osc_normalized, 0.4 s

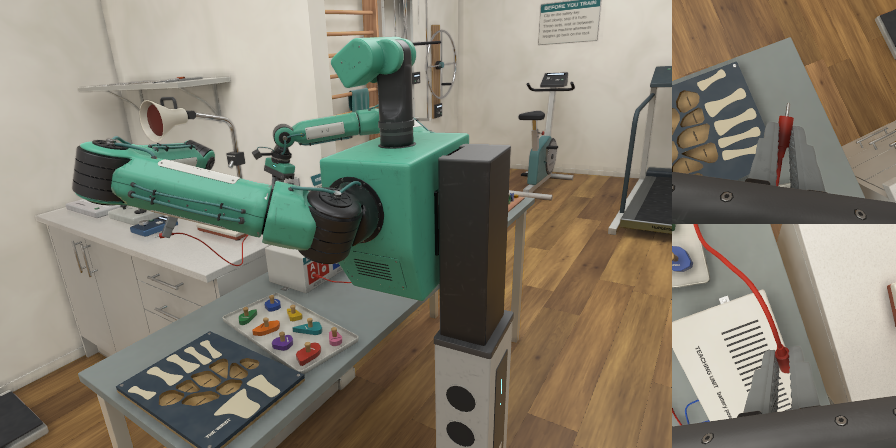R 666 -269 306, 20 14 -97, 96 -24 17, 11. L 619 211 351, 31 39 -86, 79 -61 1, 11. Base. Camera -407 905 747, 54 -77 -34, -83 -55 -8

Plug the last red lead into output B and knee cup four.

[-0.062, -0.368, 0.162, 0.202, -0.066, -0.070, 1.00, -0.214, -0.248, -0.068, -0.003, 0.010, -0.194, 1.00, 0.000, 0.000, 0.000]
